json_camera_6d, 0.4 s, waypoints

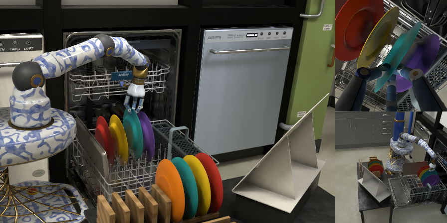R -170 3 2111, -20 92 34, 86 0 51, 0, tips 0 -9 146, 3 4 145, -4 4 146. Base. Camera 1264, 6 -93 -36
{"arm": {"position": [-0.170, 0.003, 2.111], "rotation": [-0.472, -0.391, 0.790, 0.859, -0.001, 0.512], "gripper": 0.000, "thumb": [0.000, -0.009, 0.146], "index": [0.003, 0.004, 0.145], "middle": [-0.004, 0.004, 0.146]}, "base": [0.000, 0.000, 0.000]}

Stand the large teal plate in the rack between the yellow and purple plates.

{"arm": {"position": [-0.170, 0.026, 2.121], "rotation": [-0.472, -0.392, 0.790, 0.860, -0.006, 0.510], "gripper": 0.009, "thumb": [0.000, 0.006, 0.138], "index": [-0.012, -0.006, 0.134], "middle": [0.013, -0.007, 0.133]}, "base": [0.000, 0.000, 0.000]}
